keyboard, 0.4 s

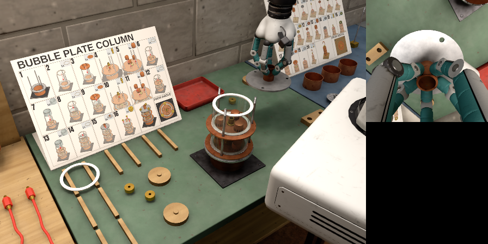R 246 474 892, 0 100 -1, -56 1 83, 24, tips 0 -20 146, 19 -6 147, 12 16 147, -12 16 147, -19 -6 146. Base. Camera 679, 0 60 80, 100 0 0

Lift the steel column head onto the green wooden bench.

> d5 f94 w7 x15
